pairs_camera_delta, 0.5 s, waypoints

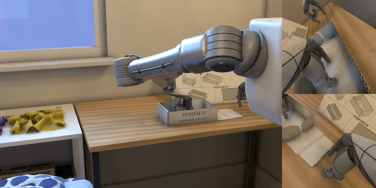R 511 50 1624, -11 99 -8, -56 1 83, 27, tips 14 21 134, 16 81 136, 7 47 80, -11 44 71. L 199 104 1577, 2 96 27, -92 12 -37, 32, tips 13 -14 133, 17 -77 134, 7 -47 79, -11 -44 70. Base. Camera 1305, -1 -96 -27

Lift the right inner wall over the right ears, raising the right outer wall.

R: position x=-4 y=+29 z=+9 rotation rx=+0.0 ry=-0.1 rz=-0.1 grip=+1 thumb thumb_x=+0 thumb_y=+0 thumb_z=+0 index index_x=+0 index_y=+0 index_z=+0 middle middle_x=+0 middle_y=+0 middle_z=+0 ring ring_x=+0 ring_y=+0 ring_z=+0 | L: position x=+1 y=+16 z=+3 rotation rx=+0.0 ry=+0.7 rz=-0.8 grip=+4 thumb thumb_x=+0 thumb_y=-2 thumb_z=+0 index index_x=-1 index_y=-11 index_z=+1 middle middle_x=+0 middle_y=+0 middle_z=+0 ring ring_x=+0 ring_y=+0 ring_z=+0 | base forward=+0 left=+0 turn_left=+0.0
